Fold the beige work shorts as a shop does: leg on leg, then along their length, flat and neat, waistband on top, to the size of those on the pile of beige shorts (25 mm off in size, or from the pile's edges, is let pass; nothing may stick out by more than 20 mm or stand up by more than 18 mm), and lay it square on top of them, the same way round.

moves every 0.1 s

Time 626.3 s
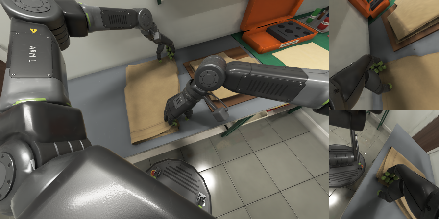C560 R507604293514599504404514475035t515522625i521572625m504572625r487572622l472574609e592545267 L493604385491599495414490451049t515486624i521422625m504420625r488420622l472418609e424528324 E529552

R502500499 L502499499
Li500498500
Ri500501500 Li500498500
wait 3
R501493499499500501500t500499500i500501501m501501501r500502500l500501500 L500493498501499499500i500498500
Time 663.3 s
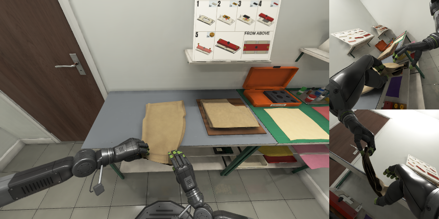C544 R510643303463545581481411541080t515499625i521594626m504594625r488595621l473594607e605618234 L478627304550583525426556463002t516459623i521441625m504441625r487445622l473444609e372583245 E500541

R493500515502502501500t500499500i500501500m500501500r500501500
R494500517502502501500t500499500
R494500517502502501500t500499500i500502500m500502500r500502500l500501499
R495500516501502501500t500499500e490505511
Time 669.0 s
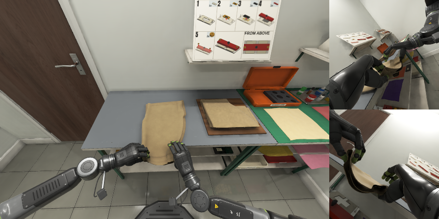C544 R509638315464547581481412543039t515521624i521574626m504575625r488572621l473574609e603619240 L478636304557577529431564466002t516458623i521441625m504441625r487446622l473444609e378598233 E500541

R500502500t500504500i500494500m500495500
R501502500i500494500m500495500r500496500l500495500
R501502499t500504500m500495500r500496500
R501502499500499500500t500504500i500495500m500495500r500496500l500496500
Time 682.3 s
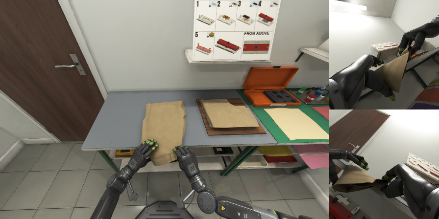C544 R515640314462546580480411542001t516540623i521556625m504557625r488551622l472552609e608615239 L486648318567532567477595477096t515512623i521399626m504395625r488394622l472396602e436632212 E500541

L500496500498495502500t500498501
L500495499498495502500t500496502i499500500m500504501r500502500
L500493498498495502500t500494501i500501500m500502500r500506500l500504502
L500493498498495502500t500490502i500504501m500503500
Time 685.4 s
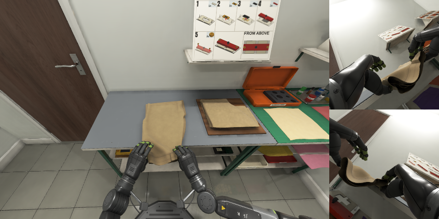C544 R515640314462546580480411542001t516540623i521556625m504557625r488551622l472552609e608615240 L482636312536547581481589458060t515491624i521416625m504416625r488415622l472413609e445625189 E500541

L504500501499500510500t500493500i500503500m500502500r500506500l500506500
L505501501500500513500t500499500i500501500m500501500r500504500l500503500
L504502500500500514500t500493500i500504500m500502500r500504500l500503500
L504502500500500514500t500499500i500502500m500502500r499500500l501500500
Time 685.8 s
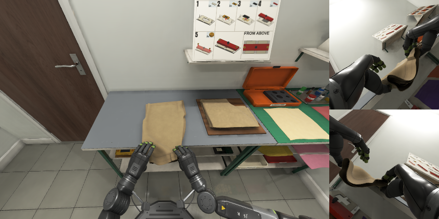C544 R515640314462546580480411542001t516540623i521556625m504557625r488551622l472552609e608615240 L484637312528552580467584457055t515487624i521418625m504417625r488420622l472418609e439626190 E500541

L503501500500500513500t500497500m500501500r500503500l500503500
L503502500499500513500t501491499i500505500m500504500r500504500l500503500
L503502500499500513500t500497500m500505500r500503500
L503502500500500513500m500505500r500501500l500501500e459498525
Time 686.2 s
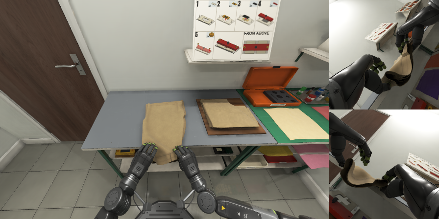C544 R515640314462546580480411542001t516540623i521556625m504557625r488551622l472552609e608615240 L485638311518557580452576456043t516480624i521423625m504421626r487424622l472422609e423626197 E500541

L503502500500500512500t500497500i500502500m500502500r500504500l500504500
L502502499500500509500t500499500i500502500m500502500r500501500l500502500
L500502499499500506500t500497500i500502500r500505500l500505500
Lt500491498i500506499m500504499r500504500l500504500
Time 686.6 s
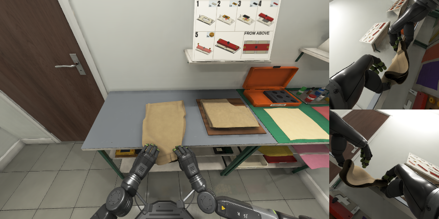C544 R515640314462546580480411542001t516540623i521556625m504557625r488551622l472552609e608615239 L485639311510559580442569456040t515480624i521426625m504424626r487427622l472425609e414625204 E500541

L499501500t500497500i500504500m500505500r500502500l500502500
L499501500t500497500i500502500m500502500r500503500l500503500
L499501500t500494499i500503500m500502500r500503500l500503500e504500494
L499501500t500499500i500502500m500503500r500501500l500501500
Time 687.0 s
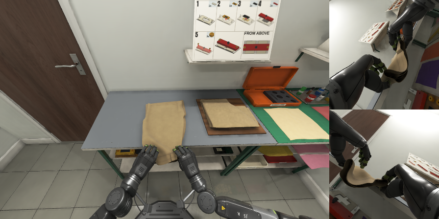C544 R515640314462546580480411542001t516540623i521556625m504557625r488551622l472552609e608615240 L485640310510560580442568456030t515475624i521430625m504428625r487431622l472429609e414624204 E500541

L499501500t500497500i500503500m500502500r500503500l500503500
L498501500t500502501i500501500m500502500r500501500l500501500
L498501500t500498501i500503500m500505500r500503500l500503500
L499502500t500497500m500502500r500504500l501504500
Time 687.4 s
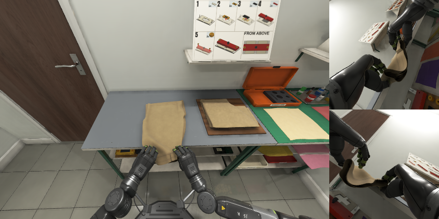C544 R515640314462546580480411542001t516540623i521556625m504557625r488551622l472552609e608615240 L484640310510560580442568456026t515474624i521433625m504432625r488433622l472431609e414624202 E500541

L499502500t500499500i500501500m500501500r500502500l501503500
L499501500t500499500i500501500m500501500r500503500l500503500
L499501500t500495499i500502500m500502500r500503500l500503500
L499501500t500498500i500501500l500502500
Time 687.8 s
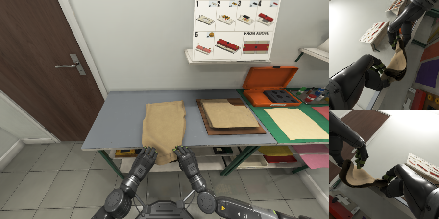C544 R515640314462546580480411542001t516540623i521556625m504557625r488551622l472552609e608615240 L484641310510560580442568456022t515471624i521435625m504434625r487437622l472436609e415624201 E500541

L498501500t500495500i500504500m500505500r500503500l500503500
L498501500i500504500m500505500
L499501499t500496500i500504500m500505500r500504500l500504500
L499502499t499495500i500505500m500505500r500505500l500506500
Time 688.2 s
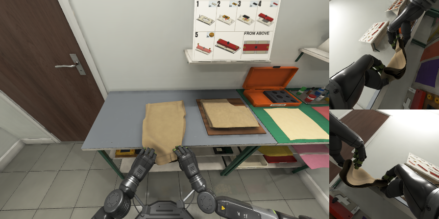C544 R515640314462546580480411542001t516540623i521556625m504557625r488551622l472552609e608615240 L484641309510560580442568456012t516467624i521439625m504439625r487441622l472439609e416624200 E500541

Lm500505500r500506500l500506500
Lt500495500i500505500m500505500r500506500l500506500
L499500501t500495500i500505500m500505500r500506500l500506500
Lt500494500i500505500m500506500r500506500l500506500
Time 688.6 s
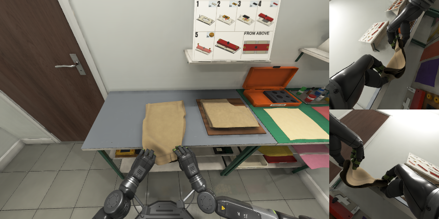C544 R515640314462546580480411542001t516540623i521556625m504557625r488551622l472552609e608615240 L483642309510560580442568456004t515464625i521444626m504444626r487448622l472447610e416624199 E500541

Lt500493499i500506499m500506499r500505500
Lt500495499i500507499m500507499
Lt500496498i500508498m500507498
L499498501501500497500t500492497i500505498m500504498
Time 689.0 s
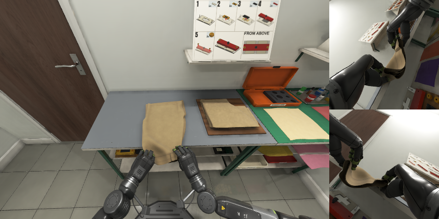C544 R515640314462546580480411542001t516540623i521556625m504557625r488551622l472552609e608615240 L483642309510560580442568456003t515466626i522447626m504448627r487453622l472451610e416624199 E500541

L498498501501500493500t501482495i499507497m501505497
L497499500500499490500t502474492i498510496m501506496
L496499500500499489500t502471490i498513495m501508496
L495499501500499488500
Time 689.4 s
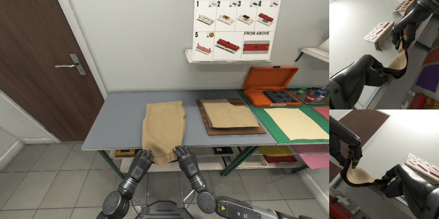C544 R515640314462546580480411542001t516540623i521556625m504557625r488551622l472552609e608615240 L482641309516557580451575456002t514463626i520446626m504446627r487453622l472451610e431624190 E500541

L495499501500499487500
L494499501501499485500
L494499501501499485500
L494499501501499486500e520498497
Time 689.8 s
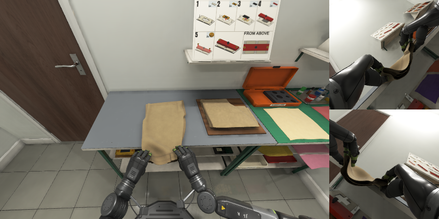C544 R515640314462546580480411542001t516540623i521556625m504557625r488551622l472552609e608615240 L481641309526552581467584457002t514463626i520446626m504446627r487453622l472451610e446624186 E500541

L495498501500499488500e509499499
L496499501500499490500e504500499
L496499501500499491500e503500500
Le502500500
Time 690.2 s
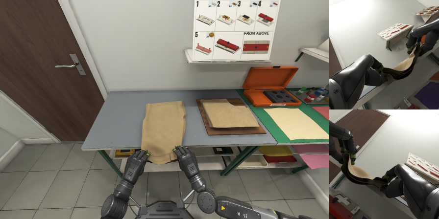C544 R515640314462546580480411542001t516540623i521556625m504557625r488551622l472552609e608615240 L479640309533548582480588457002t514463626i520446626m504446627r487453622l472451610e449623186 E500541

hold
hold
hold
B499500500
B491500500
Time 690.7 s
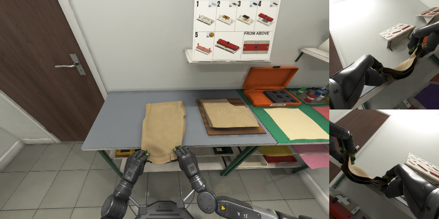C544 R515640314462546580480411542001t516540623i521556625m504557625r488551622l472552609e608615240 L479640309533547582482588457002t514463626i520446626m504446627r487453622l472451610e449623186 E500541

B478500500
R500498498500500500500 B465500500
R500497495 B460500501
Rm500494498 B463500501
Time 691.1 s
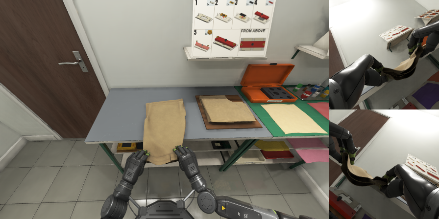C544 R515640314462546580480411542002t516540623i521556625m504557625r488551622l472552609e608615239 L479640309533547582482588457002t514463626i520446626m504445628r487453622l472451610e449623185 E500541

B473500500
Ri499488496 B488500500
hold
Rt501517494l500499500
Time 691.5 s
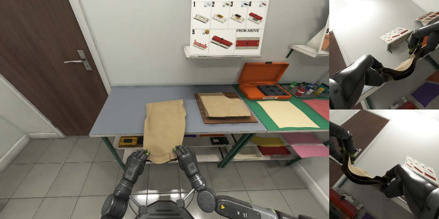C544 R515641315462547580480412542001t516539623i521555626m504556625r488550622l472552609e608615241 L479640310533547582482588457002t514463626i520446626m504445628r487453622l472451610e449624188 E500541

Rr500499500
hold
Rt501518493i499487495m501494497l500499500
Rr500499500
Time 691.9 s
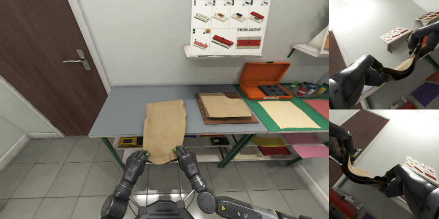C544 R515640314462546580480411542001t516539624i521556626m504556625r488550622l472551609e608615240 L479640309533547582482588457002t514463626i520446626m504445628r487453622l472451610e449623186 E500541

hold
hold
hold
hold
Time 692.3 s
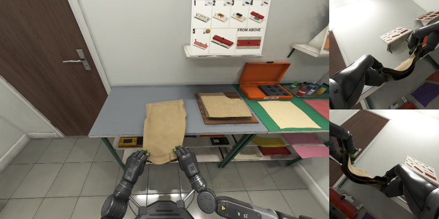C544 R515640314462547580480412542001t516539624i522555626m504556625r488549622l472551609e608615240 L479640309533547582482588457002t514463626i520446626m504445628r487453622l472451610e449623186 E500541

L499500501501503503500
R500499500 L499499501502505506500
R500499499 L499499501503507508500
R500499498499500500500 L499499501503508509500
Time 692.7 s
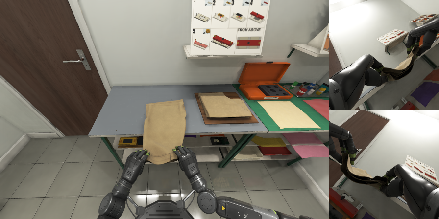C544 R515640314462547580480411542001t516539624i522555626m504556625r488549622l472551609e608615239 L479640309535547581473588460002t514463626i520446626m504445628r487453622l472451610e443624187 E500541

R500499496 L499499501503508509500
R500498496499500500500 L499498501503508509500
R500497496499500500500 L499497501503509510500
R500496496498500500500 L499497501503509510500
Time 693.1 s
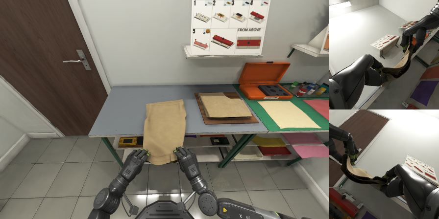C544 R515640312462548579480412543001t516539624i522555626m504556625r487550622l472551609e609614238 L479639309538549579457585468002t514463626i520446626m504445627r487453622l472451610e432625191 E500541

R500496495498500500500 L499497501503509510500
R500496495497500500500 L499497501503509511500e463496517
R500496496497500500500 L499496501504510511500
R501495497497500500500 L499495502503510511500
